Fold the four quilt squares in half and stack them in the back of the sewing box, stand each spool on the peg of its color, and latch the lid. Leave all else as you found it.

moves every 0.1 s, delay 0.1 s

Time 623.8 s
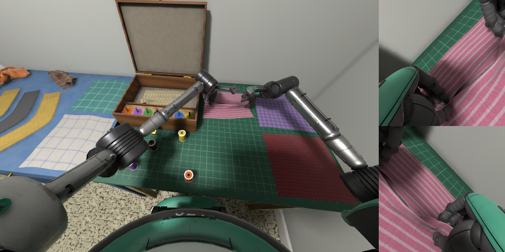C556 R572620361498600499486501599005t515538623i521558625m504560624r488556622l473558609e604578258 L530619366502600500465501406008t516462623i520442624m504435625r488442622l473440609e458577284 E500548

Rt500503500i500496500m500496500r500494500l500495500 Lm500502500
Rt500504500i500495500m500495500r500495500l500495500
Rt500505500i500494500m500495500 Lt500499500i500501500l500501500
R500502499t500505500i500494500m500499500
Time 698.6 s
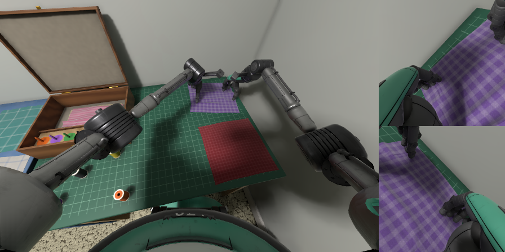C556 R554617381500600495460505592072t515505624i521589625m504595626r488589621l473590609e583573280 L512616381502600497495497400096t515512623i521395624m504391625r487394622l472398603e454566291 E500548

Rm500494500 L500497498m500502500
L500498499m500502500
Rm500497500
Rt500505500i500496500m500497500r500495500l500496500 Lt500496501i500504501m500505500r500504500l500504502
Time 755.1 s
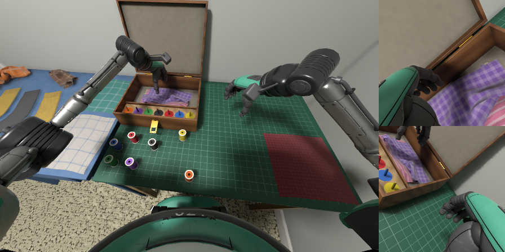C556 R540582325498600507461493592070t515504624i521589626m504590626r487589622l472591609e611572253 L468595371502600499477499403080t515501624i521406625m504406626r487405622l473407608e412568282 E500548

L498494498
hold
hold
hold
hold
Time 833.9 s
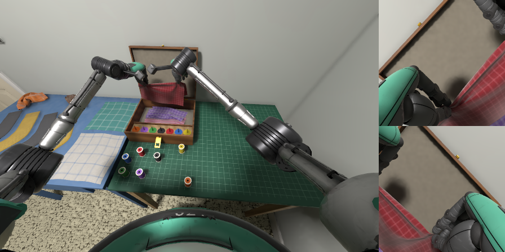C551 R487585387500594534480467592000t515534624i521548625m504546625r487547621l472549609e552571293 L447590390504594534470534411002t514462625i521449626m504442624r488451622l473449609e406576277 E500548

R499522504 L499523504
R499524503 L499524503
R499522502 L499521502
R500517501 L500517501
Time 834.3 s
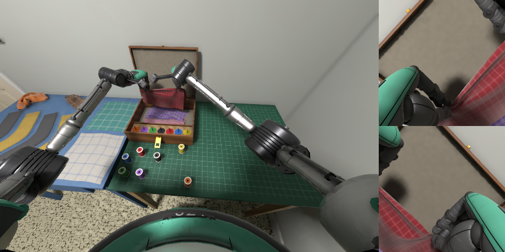C551 R486593389500594534480467592000t515534624i521548625m504546625r487547621l472549609e552573292 L446599392504594534470534411002t514462625i521449626m504442624r488451622l473449609e407578276 E500548

R500511500 L500512500
R501506499 L500506500
hold
hold
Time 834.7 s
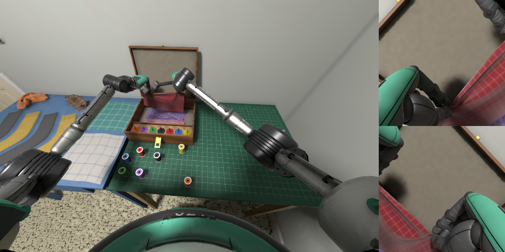C551 R486599389500594534480467592000t515534624i521548625m504546625r487547621l472549609e552575291 L446605392504594534471534411002t514462625i521449626m504442624r488451622l473449609e408579275 E500548

hold
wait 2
L500499499
hold
hold
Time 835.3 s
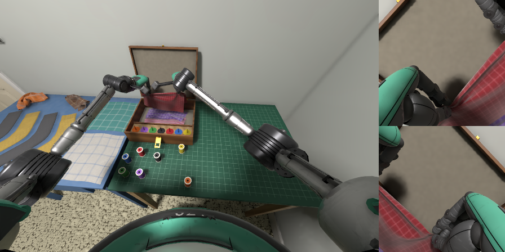C551 R486599389500594534480467592000t515534624i521548625m504546625r487547621l472549609e552575291 L446605392504594534471534411002t514462625i521449626m504442624r488451622l473449609e408579275 E500548

hold
R500500502 L500500502
R501501505 L501501504
R501501508 L502502507
R502502510500501500500 L502502509
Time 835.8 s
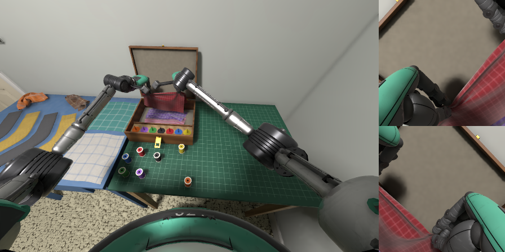C551 R487599390500594534480467592000t515534624i521548625m504546625r487547621l472549609e551574291 L446605393504594534471534411002t514462625i521449626m504442624r488451622l473449609e409579276 E500548

R502503511 L503503510
R503503511 L503504510
R503503510501500500500 L503504510
R502504510 L502505510500499500500
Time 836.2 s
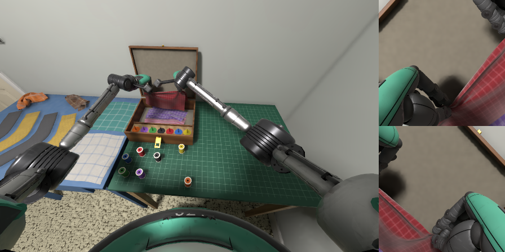C551 R488601396500594534481466592000t515534624i521548625m504546625r487547621l472549609e548572292 L448607398504594534470534411002t514462625i521449626m504442624r488451622l473449609e413578280 E500548

R502504509 L502504509
R502504507 L501504508
R501505506e499495503 L502505506
R501505505e500494503 L502504505
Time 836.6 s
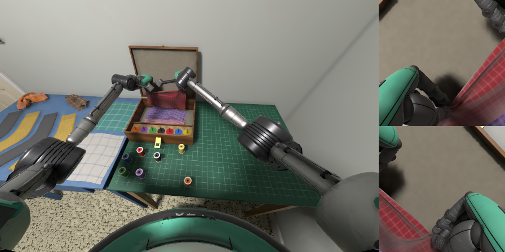C551 R488603399500594534481466592000t515534624i521548625m504546625r487547621l472549609e547569294 L448609402504594534471533410002t514462625i521449626m504442624r488451622l473449609e416577283 E500548

R502505503e501495502 L501504504
R501505502e501496502 L501504503
R501506501 L500505501
R500506499 L500505500
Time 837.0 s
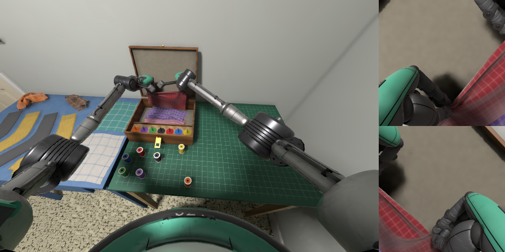C551 R489606400500594535481466592000t515534624i521548625m504546625r487547621l472549609e547568294 L449611404503594534471534410002t514462625i521449626m504442624r488451622l473449609e418576284 E500548

R499506497 L500505499
R499507495 L500505498
R500508493 L499505497
R500508492 L500505497
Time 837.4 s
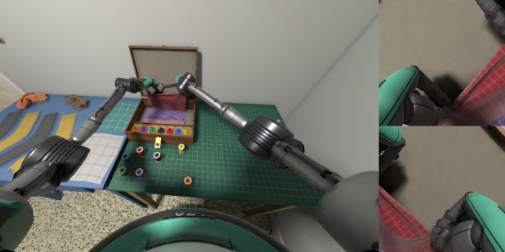C551 R489609398500594535481466592000t515534624i521548625m504546625r487547621l472549609e548570293 L449614403503594534471534410002t514462625i521449626m504442624r488451622l473449609e418577283 E500548

R500508492 L500505497
R500508493 L500505498
R500508495 L500505499
R500508497 L500504499
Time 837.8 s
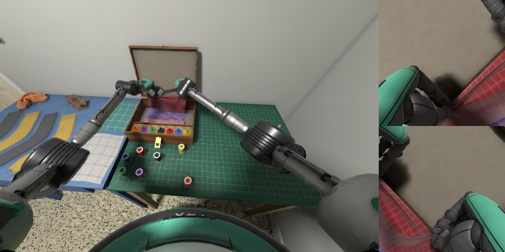C551 R489612396500594535481466592000t515534624i521548625m504546625r487547621l472549609e549573292 L449616402504594534471534410002t514462625i521449626m504442624r488451622l473449609e418578282 E500548

R500508499 L500504499
R500508500 L500504499
R500508502 L500504500
R500507503 L500503500
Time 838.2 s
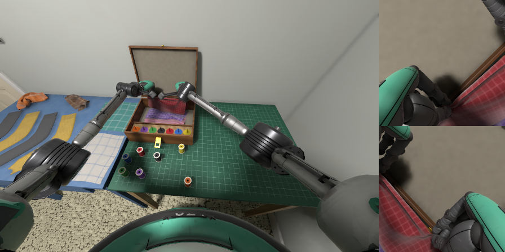C551 R489616396500594535481466592000t515534624i521548625m504546625r487547621l472549609e549574291 L449618402503594534471534410002t514462625i521449626m504442624r488451622l473449609e418579282 E500548

R500507504 L500503500
R500508505e496494503 L500503501
R500507505e496492504 L500503501
R501506505e495492503 L500502501
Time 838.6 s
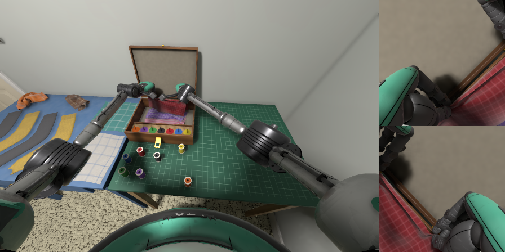C551 R489620398500594535481466592000t515534624i521548625m504546625r487547621l472549609e546571292 L449619402504594534471534410002t514462625i521449626m504442624r488451622l473449609e419579282 E500548

R500504505e495493503
R500503503e496495502 L500500500
L500501500
R500499501
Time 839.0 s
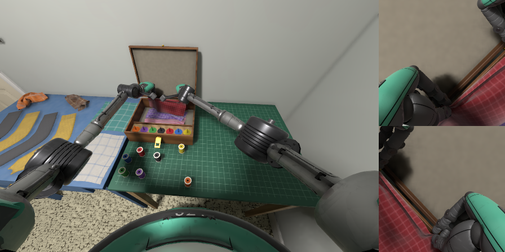C551 R489621399500594535481466592000t515534624i521548625m504546625r487547621l472549609e544569293 L449620403503594534471534410002t514462625i521449626m504442624r488451622l473449609e419579283 E500548

hold
hold
hold
hold
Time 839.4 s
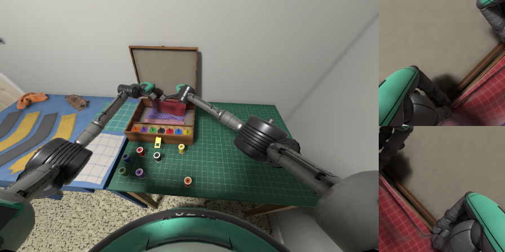C551 R489621400500594535481466592000t515534624i521548625m504546625r487547621l472549609e544569293 L449620403503594534471534410002t514462625i521449626m504442624r488451622l473449609e419579283 E500548

hold
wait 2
R500501499 L500501500
R500503499 L500503500
R501506499e500497502 L500505499
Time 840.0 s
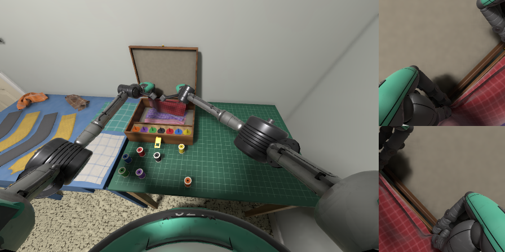C551 R489622399500594535481466592000t515534624i521548625m504546625r487547621l472549609e544569293 L449620403503594534471534410002t514462625i521449626m504442624r488451622l473449609e419579283 E500548

R501507499e501497502 L500507498
R501507499e500498501 L501508498
R500508498e500500501 L501508497
R500507496e502500500 L500506495
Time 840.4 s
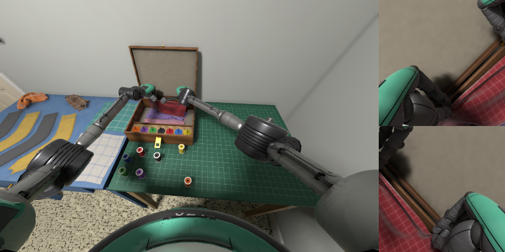C551 R489625399500594535481466592000t515534624i521548625m504546625r487547621l472549609e544569294 L449624402504594534471534410002t514462625i521449626m504442624r488451622l473449609e420580282 E500548

R500507494499500500500e505502500 L499506492
R499505493e505504498 L499505491
R500506492e507506498 L499506490
R500505492 L499504490
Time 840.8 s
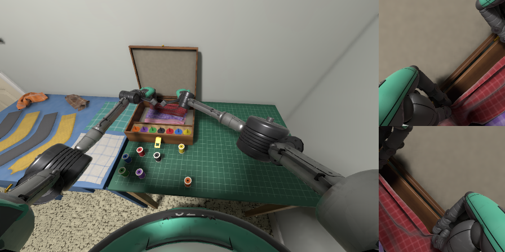C551 R489628396500594534481467592000t515534624i521548625m504546625r487547621l472549609e546570293 L449626399504594534471534410002t514462625i521449626m504442624r488451622l473449609e418582279 E500548

R499506491 L500506490
R500506492 L500506490499501500500
R500505493499500500500 L499505491
R499505493498500500500 L499505491498500500500
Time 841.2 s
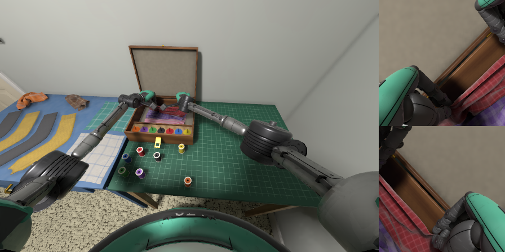C551 R489630393500594534481467592000t515534624i521548625m504546625r487547621l472549609e549572292 L448629394504594534470533410002t514462625i521449626m504442624r488451622l473449609e415585275 E500548

R499505492 L500505491
R500506492498500501500 L500505491498500500500
R501505493 L500505491498500500500
R500504493498500500500 L500503493498500500500
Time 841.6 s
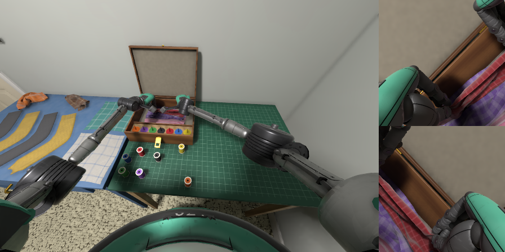C551 R488633390500595532481469593000t515534624i521548625m504546625r487547621l472549609e550574291 L448631391504595531471531410002t514462625i521449626m504442624r488451622l473449609e414586273 E500548

R499504494 L499504493498500500500
R499503495499500500500 L499503494
R500502496499500500500 L500502496
hold
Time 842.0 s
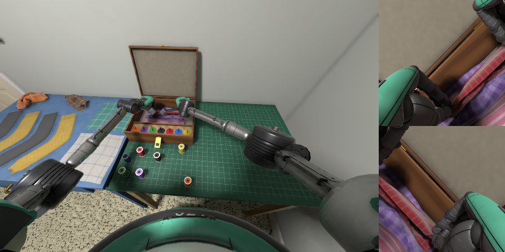C551 R488634387499596530482471594000t515534624i521548625m504546625r487547621l472549609e551575291 L448633388504596529471529409002t514462625i521449626m504442624r488451622l473449609e413587271 E500548

hold
hold
R500499499 L500500499499500500500
R500500497 L500501498
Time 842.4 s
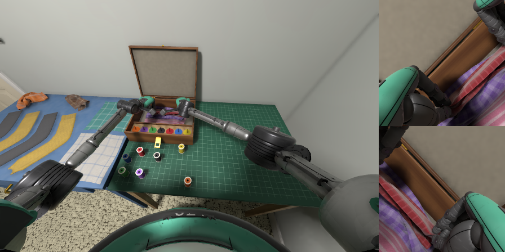C551 R488634387500596529482471594000t515534624i521548625m504546625r487547621l472549609e551575290 L448633387504596529471528409002t514462625i521449626m504442624r488451622l473449609e413587271 E500548

R500501495499500500500 L500501496499500500500
R500501494498499500500 L500502495499500500500
R500501493498499500500 L499502494498500500500
R499502491498500500500 L500503493498500500500
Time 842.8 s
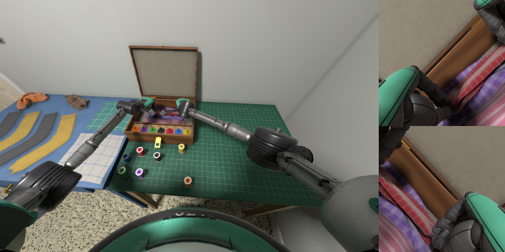C551 R488635384499596527481473594000t515534624i521548625m504546625r487547621l472549609e553576290 L448634385504596527471527408002t514462625i521449626m504442624r488451622l473449609e412587270 E500548

R500502491498500500500 L500503493498500500500
R500502491498500500500 L499502493498500500500
R500502491498500500500 L499501493498500500500
R499501491498500501500 L500502493498500501500
